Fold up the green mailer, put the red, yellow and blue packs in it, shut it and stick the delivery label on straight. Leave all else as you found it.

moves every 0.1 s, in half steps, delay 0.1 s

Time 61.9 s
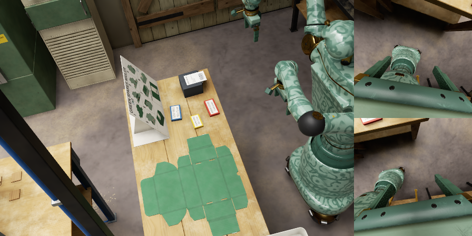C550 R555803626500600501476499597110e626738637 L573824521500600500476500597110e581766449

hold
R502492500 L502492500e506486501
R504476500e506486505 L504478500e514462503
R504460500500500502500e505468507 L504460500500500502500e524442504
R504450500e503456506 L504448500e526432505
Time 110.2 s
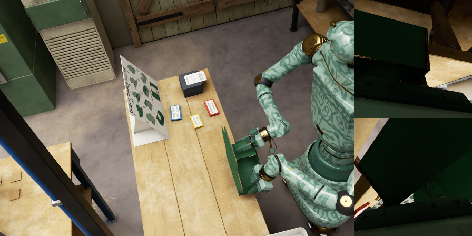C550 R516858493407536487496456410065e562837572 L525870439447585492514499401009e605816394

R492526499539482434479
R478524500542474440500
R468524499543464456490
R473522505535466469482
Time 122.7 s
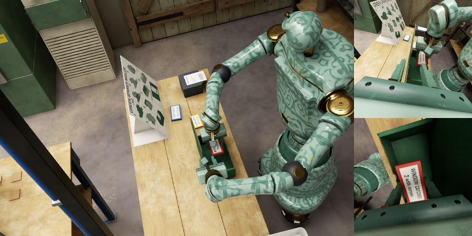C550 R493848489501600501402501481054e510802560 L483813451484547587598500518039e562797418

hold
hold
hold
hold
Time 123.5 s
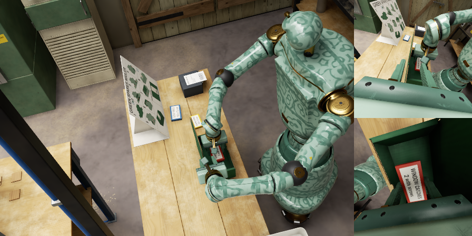C550 R492861488501600501402501481054e514809556 L483813451484547587598500518039e562797418

R502570502
R500550502
R500528500
R502512500500500502512
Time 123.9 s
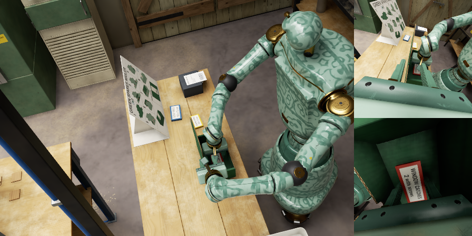C550 R492872488501600500402501481054e517814556 L483813451484547587598500518039e562797418

R502502500 L502498500
hold
R502502502500500500500
hold
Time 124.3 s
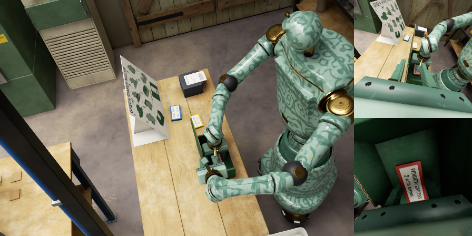C550 R493873488500600500402500481054e517815556 L483813451484547587598500518039e562797418

hold
R500500500
R500498500
hold
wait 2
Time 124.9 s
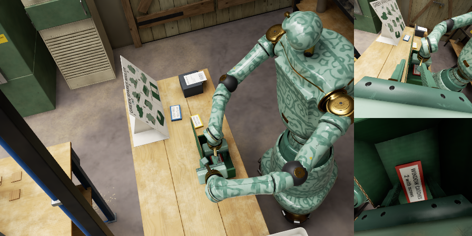C550 R492873488500600500402500481066e517815556 L483813451484547587598500518039e562797418

hold
R500498502
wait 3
R502458500
R504416502
R503398506
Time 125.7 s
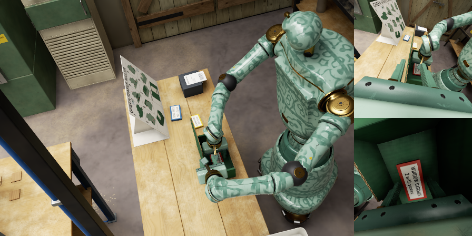C550 R492867488500600500402500481066e516814557 L483813451484547587598500518039e562797418

R500406518
R492436555
R486464595500498498500e468496591
R481484625e474508618
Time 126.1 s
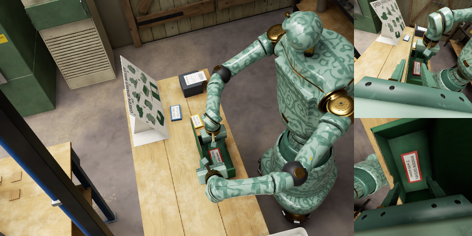C550 R492852496499600500402499481066e510806563 L483813450484547587598500518039e562797418

R480490635500498498500e483506627
R478496638502496498500e493502630
R474500638502496498505e505504623
R463514627502496498500
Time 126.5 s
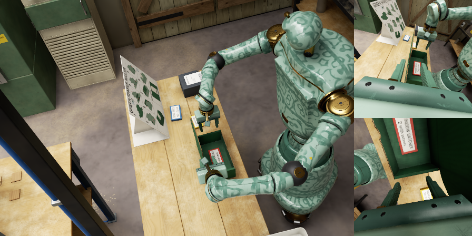C550 R487850523499600499402499479067e506807589 L483813451484547587598500518039e562797418

R450530611502496498508
R436550596502496498500
R430558579500496500500
R453540549
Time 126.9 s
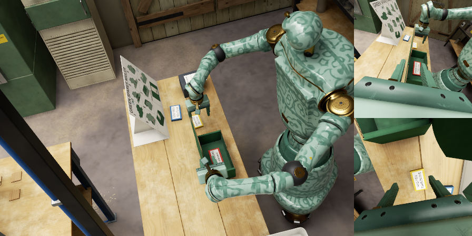C550 R475857545501600500403501476080e510811606 L483813451484547587598500518039e562797418

R482514518
R498500502
hold
R502504500
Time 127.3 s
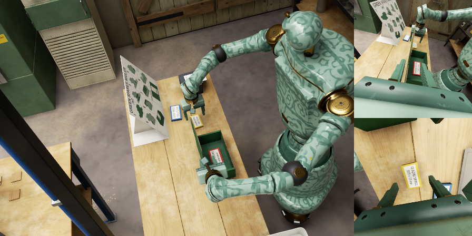C550 R471861549500600500403500476080e512813609 L484813451484547587598500518039e562797418

R502524498
R504544496
R506554499
R506548501
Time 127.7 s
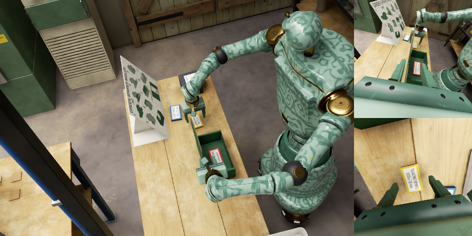C550 R472867549500600500403500476080e513816608 L483813451484547587598500518039e562797418

R504532500
R502516498500500500460
hold
hold
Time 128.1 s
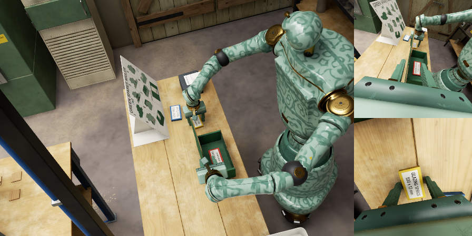C550 R472873549501600500403500476050e514819607 L483813451484547587598500518039e562797418

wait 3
R502494500
R502464500
R504432498
R513416489500502500500
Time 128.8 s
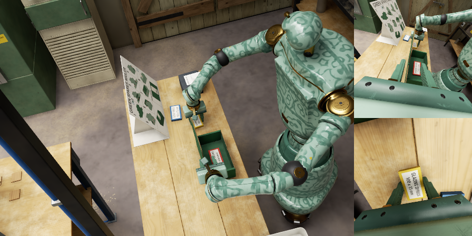C550 R472871549500600500403500476049e514818608 L483813451484547587598500518039e562797418

R527418477e482464496
R543424458500502500500
R555434439500504500500
R557450419
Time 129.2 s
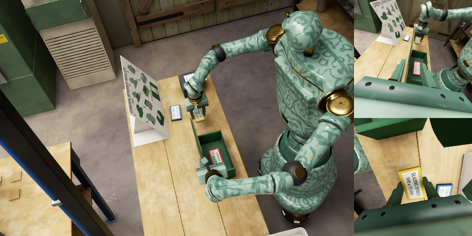C550 R477854544499600500403499477049e510811607 L483813451484547587598500518039e562797418

R548464402500504498500
R536480385
R527492374500502500500e492494383
R523500370500502500500e503500376
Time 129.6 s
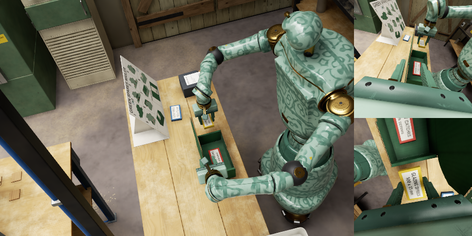C550 R487847525500600500402500479049e506805593 L483813451484547587598500518039e562797418

R521500372e515498377
R521500373498502502500
R518500381
R514500423
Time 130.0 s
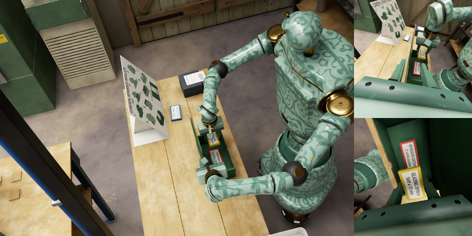C550 R491847498501600501402501481049e508803567 L483813451484547587598500518039e562797418

hold
R500500500
hold
hold
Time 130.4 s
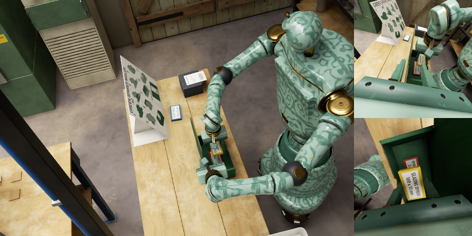C550 R493847488500600500402500481049e511802557 L483813451484547587598500518039e562797418

hold
R500498500
R500498498
hold
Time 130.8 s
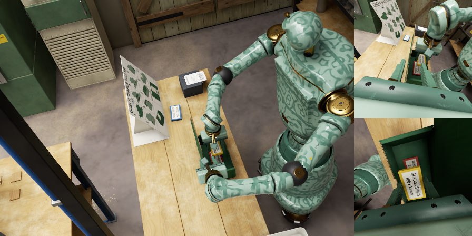C550 R493848488500600500402500481049e512803557 L483813451484547587598500518039e562797418

hold
hold
hold
R502538502
R502574502
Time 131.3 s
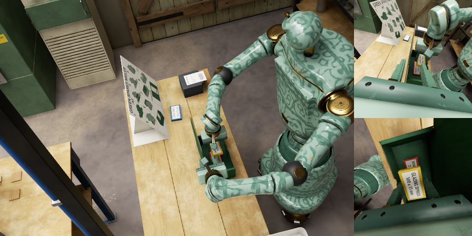C550 R492847488500600500402500481049e512802557 L483813451484547587598500518039e562797418

R502588500
R500574498
R502558500
R502542500
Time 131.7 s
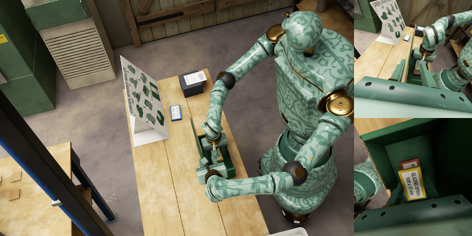C550 R492863488501600500402501481049e515811556 L483813451484547587598500518039e562797418

R502524500
R500510500500500500511
R500502502
hold
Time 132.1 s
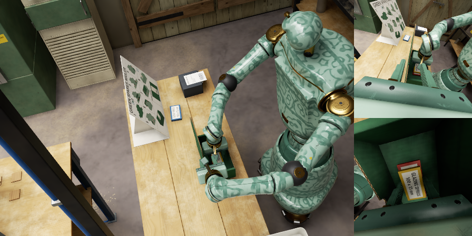C550 R492869488500600500402500481059e517814556 L483813451484547587598500518039e562797418

hold
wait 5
R502498502
hold
hold
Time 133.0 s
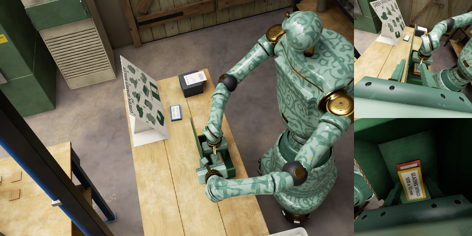C550 R492869488500600500402500481060e516814556 L483813451484547587598500518039e562797418

hold
R502460500
R502422502
R501408512
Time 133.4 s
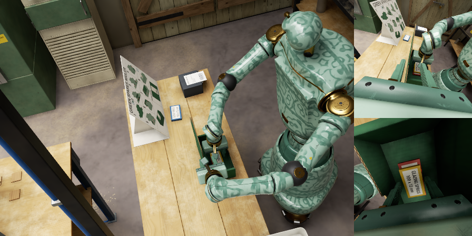C550 R493864488500600500402500481060e516813557 L483813451484547587598500518039e562797418

R497422530500502500500
R485448569
R473474604500502498500
R469488625500504498500
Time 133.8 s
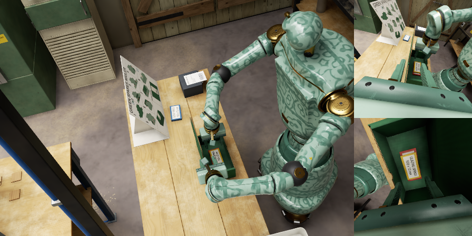C550 R490851501500600499402499482060e508806570 L483813451484547587598500518039e562797418

R467492629
R465494627502504498500e496504612
R461498625502504498505e505506603
R450504617e509506589
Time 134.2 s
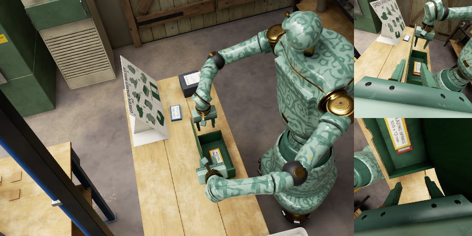C550 R483850524500600499401500485060e506807589 L483813451484547587598500518039e562797418

R436512610500504500511e513506574
R421520598500506500500e513510550
R410526591502506500508
R407530587502506500500
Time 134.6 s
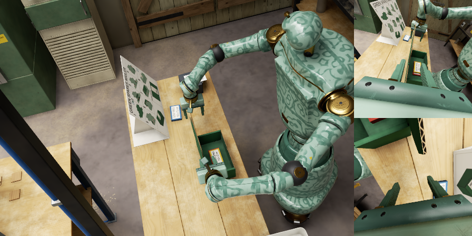C550 R469853546500600499401500488080e509808604 L483813451484547587598500518039e562797418

R403532586502506502508
R403532586500506502500
R407528581
R441516550502502504500
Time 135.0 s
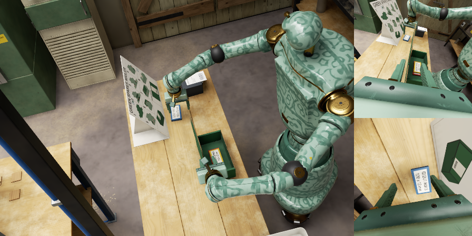C550 R447860566502600499400502492088e508809602 L483813451484547587598500518039e562797418

R478504518502502504500
hold
hold
hold
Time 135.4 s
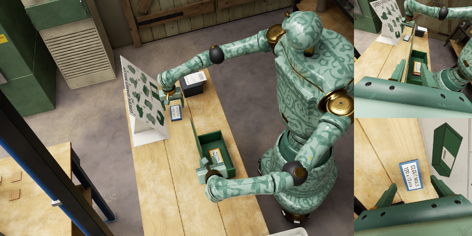C550 R444861568500600500400500493088e508808601 L483813451484547587598500518039e562797418

hold
hold
R502500498
hold
hold
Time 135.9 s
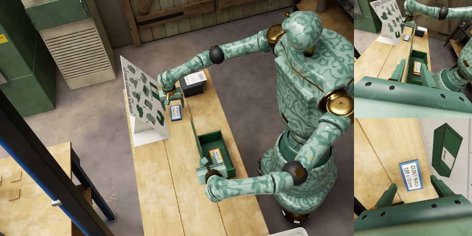C550 R444861568500600500400500493088e508808601 L483813451484547587598500518039e562797418

R500498500
hold
R502512500
R504534500
R506552501
R506554499
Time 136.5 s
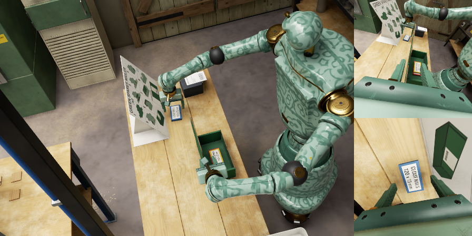C550 R444864568500600500400500493088e508810601 L483813451484547587598500518039e562797418

R504542498
R502524500
R502508500500500500460
hold
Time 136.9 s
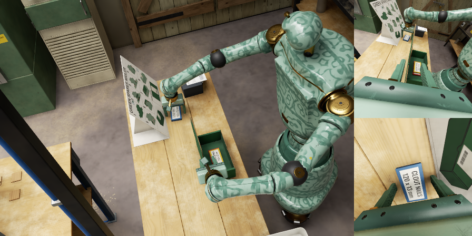C550 R445873567500600500400500493088e510813599 L483813451484547587598500518039e562797418

hold
hold
hold
hold
R500480500
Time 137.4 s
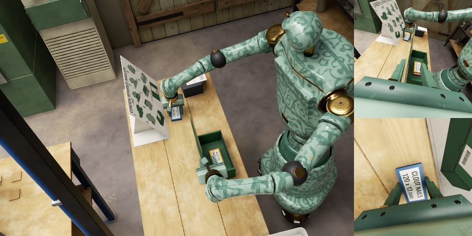C550 R445873567501600500400501493057e510813599 L483813451484547587598500518039e562797418

R500446500
R509424491
R524422480
R546436461500498500500
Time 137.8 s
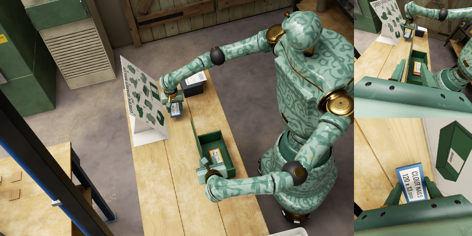C550 R446863566500600500400500493058e509811601 L483813451484547587598500518039e562797418

R568450441500496498500
R586462424500494498500
R595464419500494498500
R595468415498494498500
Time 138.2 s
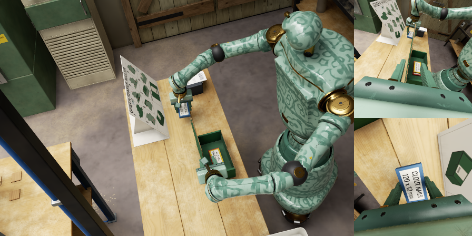C550 R460853554499600501401499490058e509809606 L483813451484547587598500518039e562797418

R594468411498494496500
R586474406500494496500
R573480399500494498500
R558488389
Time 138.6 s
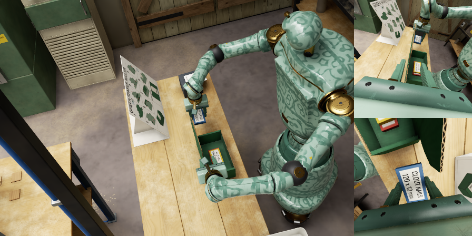C550 R479847533500600500401500486058e507806598 L483813451484547587598500518039e562797418

R546492382498496500500
R539496377
R535500375500496500500e510500382
R533500373
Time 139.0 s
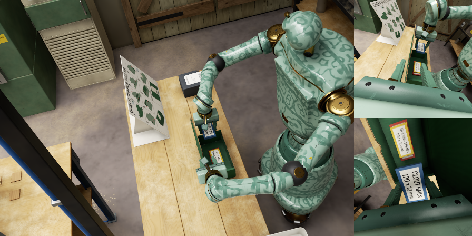C550 R487847511500600500401500484058e506804582 L483813451484547587598500518039e562797418

R531500373498496502500
R526500402
R515498451
R503498488
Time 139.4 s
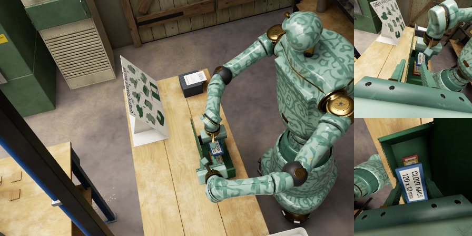C550 R493848488500600501402500481058e512803557 L484813450484547587598500518039e562797418

hold
hold
hold
R502532500
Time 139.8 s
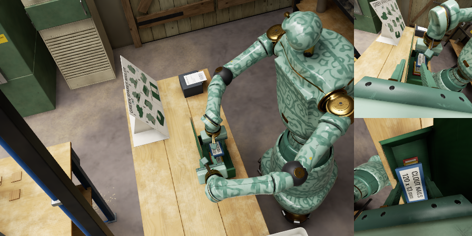C550 R493848488500600500402500481058e512803557 L483813451484547587598500518039e562797418

R500564502
R500574502
R502562500
R502548500
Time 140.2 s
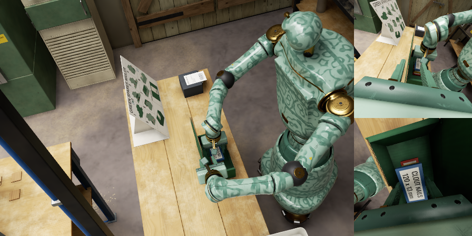C550 R492860488500600500402500482058e514809557 L483813451484547587598500518039e562797418

R502534500
R500520502
R502510500500500500510
hold
